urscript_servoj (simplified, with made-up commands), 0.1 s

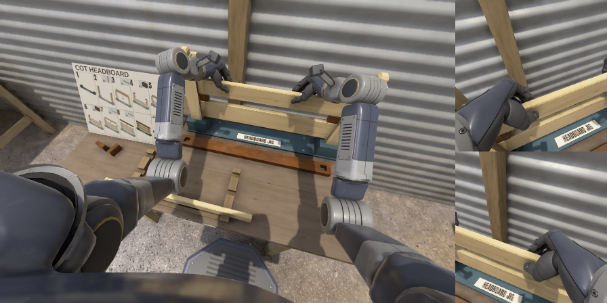R joints 4 44 -10 81 25 -74 18, 650 -81 954, 14 47 -87, 99 0 16, 12, tips 15 32 124, 21 60 126, 4 59 125, -13 59 122, -28 59 109. L joints 7 44 2 81 28 -79 4, 649 158 953, 14 -47 -87, -99 1 -17, 12, tips 15 -32 124, 20 -60 125, 4 -59 125, -13 -58 122, -28 -58 109. Torso joints 531. Base. Camera 103 18 1379, 53 14 -84, 25 -97 0
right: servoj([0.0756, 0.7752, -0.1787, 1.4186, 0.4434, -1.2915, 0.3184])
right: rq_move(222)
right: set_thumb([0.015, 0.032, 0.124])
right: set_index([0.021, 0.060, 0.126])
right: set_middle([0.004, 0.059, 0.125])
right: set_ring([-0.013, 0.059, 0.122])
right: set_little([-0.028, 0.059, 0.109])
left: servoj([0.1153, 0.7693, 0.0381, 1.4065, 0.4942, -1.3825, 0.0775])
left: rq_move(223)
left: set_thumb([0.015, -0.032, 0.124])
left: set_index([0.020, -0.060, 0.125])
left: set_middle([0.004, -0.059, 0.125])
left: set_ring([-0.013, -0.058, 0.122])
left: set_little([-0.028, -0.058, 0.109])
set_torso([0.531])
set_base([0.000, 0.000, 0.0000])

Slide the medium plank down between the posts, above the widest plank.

right: servoj([0.0684, 0.7719, -0.1829, 1.4160, 0.4309, -1.2843, 0.3314])
right: rq_move(216)
right: set_thumb([0.015, 0.030, 0.124])
right: set_index([0.022, 0.062, 0.126])
right: set_middle([0.003, 0.061, 0.125])
right: set_ring([-0.013, 0.061, 0.122])
right: set_little([-0.027, 0.061, 0.109])
left: servoj([0.1152, 0.7629, 0.0384, 1.4088, 0.4895, -1.3792, 0.0821])
left: rq_move(216)
left: set_thumb([0.015, -0.030, 0.124])
left: set_index([0.021, -0.062, 0.125])
left: set_middle([0.004, -0.061, 0.125])
left: set_ring([-0.013, -0.060, 0.122])
left: set_little([-0.028, -0.060, 0.109])
set_base([0.000, 0.000, 0.0001])
